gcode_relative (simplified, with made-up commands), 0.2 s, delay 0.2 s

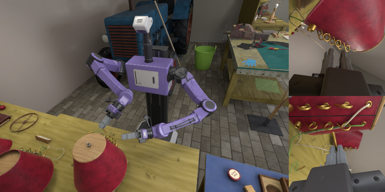R 613 -70 201, 82 -36 -45, 51 10 86, 5. L 612 56 157, 56 -82 10, 51 44 74, 17. Base. Camera 990 383 787, -72 -34 -61, -37 92 -8

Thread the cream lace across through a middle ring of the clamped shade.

T1 G91 G1 X8.7 Y8.8 Z-5.7 A-3.6 B-0.9 C1.9 S0.0
